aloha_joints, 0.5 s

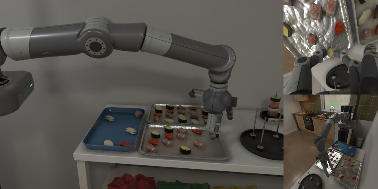R joints 15 78 25 32 -43 82 -77, 842 -87 50, 7 10 -99, 64 75 12, 18, tips 0 -23 176, 30 112 167, 0 18 178, -30 113 166. Torso joints 850. Base. Camera 456 -827 491, 14 93 -35, 99 -15 -1
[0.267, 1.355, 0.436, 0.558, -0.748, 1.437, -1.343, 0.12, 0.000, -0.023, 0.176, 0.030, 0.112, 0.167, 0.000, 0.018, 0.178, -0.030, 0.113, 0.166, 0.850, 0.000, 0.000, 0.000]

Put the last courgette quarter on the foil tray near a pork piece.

[0.272, 1.366, 0.437, 0.580, -0.739, 1.384, -1.320, 0.02, 0.000, -0.021, 0.175, 0.030, 0.118, 0.162, 0.000, 0.015, 0.177, -0.030, 0.113, 0.166, 0.850, 0.000, 0.000, 0.000]
